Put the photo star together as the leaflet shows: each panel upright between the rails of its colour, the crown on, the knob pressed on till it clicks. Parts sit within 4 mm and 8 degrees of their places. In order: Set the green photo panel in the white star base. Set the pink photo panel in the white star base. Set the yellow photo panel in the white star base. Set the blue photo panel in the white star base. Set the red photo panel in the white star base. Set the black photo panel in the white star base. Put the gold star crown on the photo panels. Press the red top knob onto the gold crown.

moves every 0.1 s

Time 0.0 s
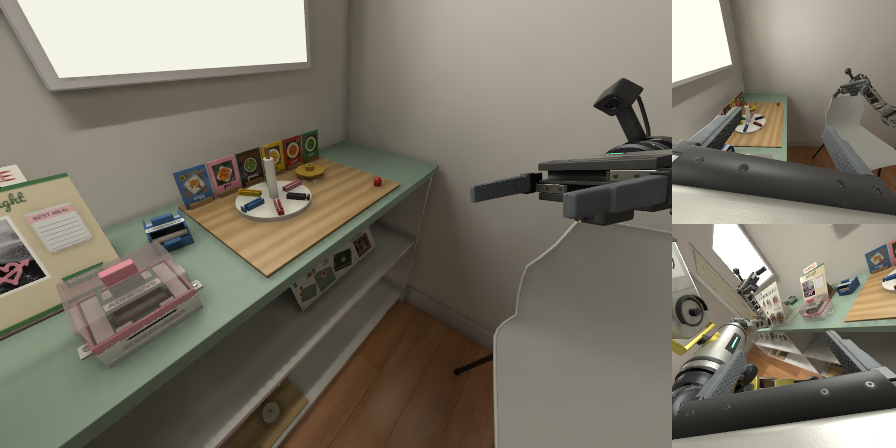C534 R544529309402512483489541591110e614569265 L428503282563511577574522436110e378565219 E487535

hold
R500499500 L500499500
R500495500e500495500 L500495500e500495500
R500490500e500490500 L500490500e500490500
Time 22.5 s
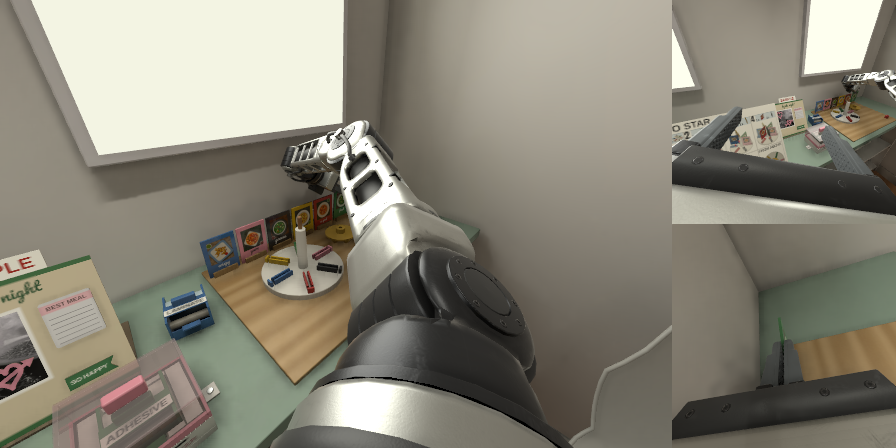C527 R504571448555559560571505430003e509521355 L416506197470511595594522527110e442568121 E430528

R506479495500497500500
R510476492500494499500
R511480490500493499500e545502498
R510485490499493499500e544519498
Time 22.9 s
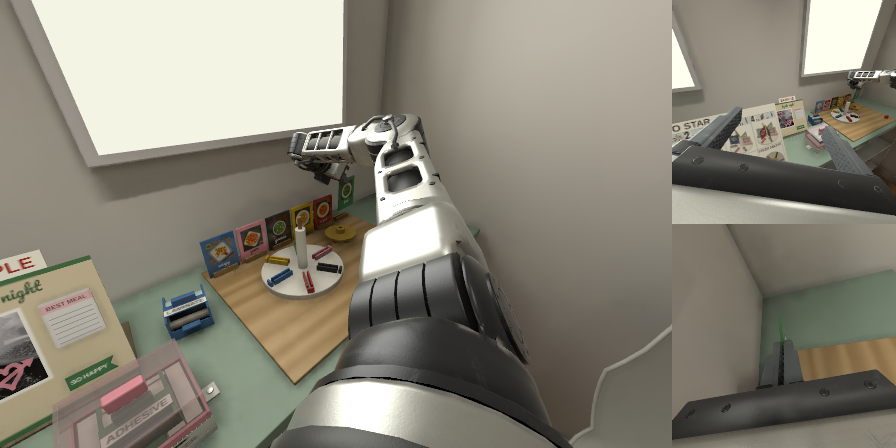C527 R508562444549559564577505436003e524518354 L416506197470511595594522527110e442568122 E430528

R510486490499493499500e538534499
R508486490500493499500
R508486489500491499500e519564495
R511486487500490499500
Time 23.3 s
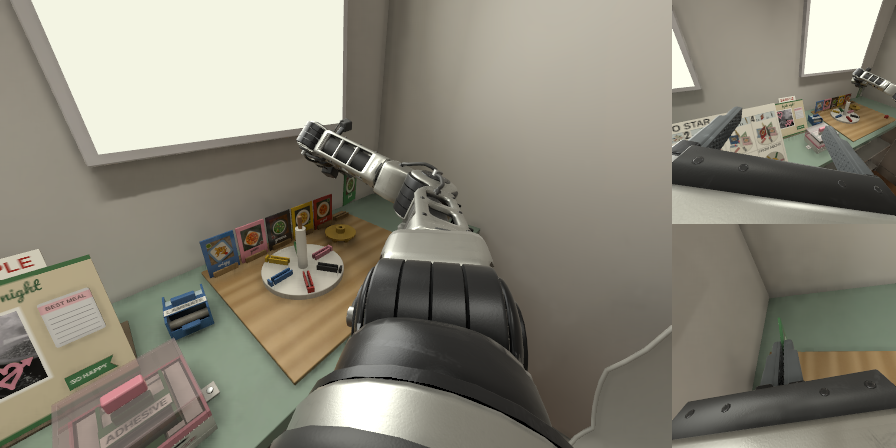C527 R511555439540559570585504447003e537539353 L416506197470511595594522527110e442567121 E430528

R517486485500491499500e512543489
R518491483499489498500e518528487
R519503480499486498500e525530481
R519516479499485498500e530531475
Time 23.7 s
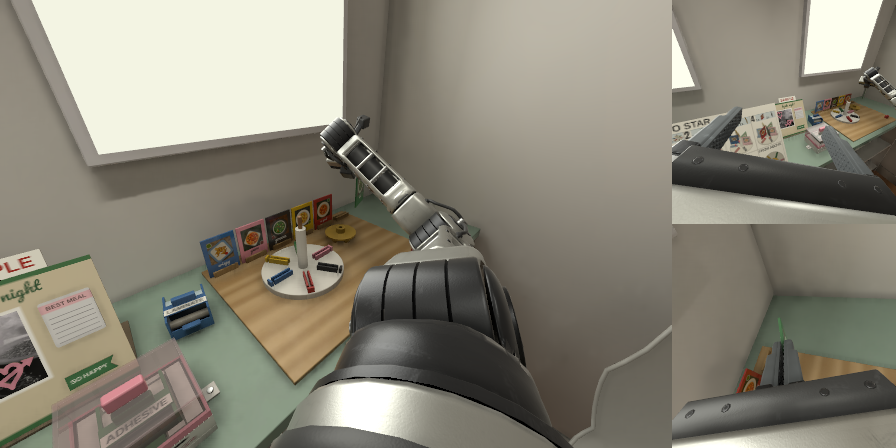C527 R519554431527559576594502465003e545556346 L416506197470511595594522527110e442567121 E430528

R515530483500488499500e533522473
R509538489500492499500e531510476
R504537495500496499500e521504483
R500530499499498500500
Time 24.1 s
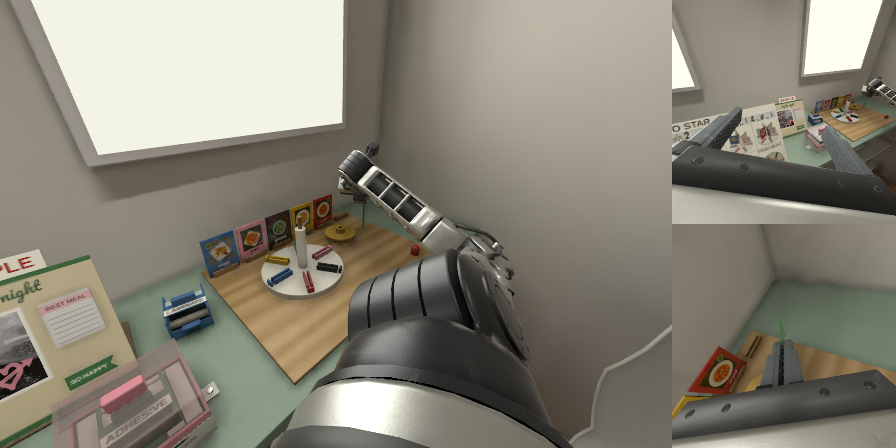C527 R522568427520558579597500475003e557563336 L416506197470511595594522527110e442567121 E430528

R499521500
R500514500
R500507500
R500503500500500500510
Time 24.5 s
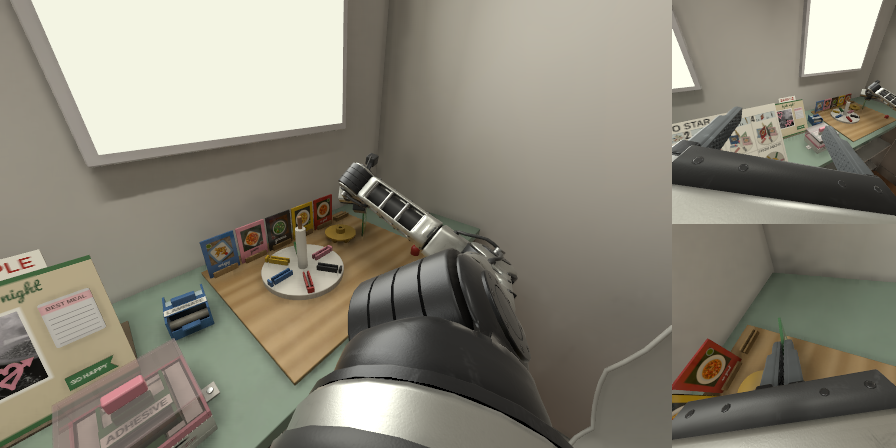C527 R522574427520559578597500475003e558565334 L416506197470511595594522527110e442568122 E430528

R500502500
hold
hold
R501500501499500500500
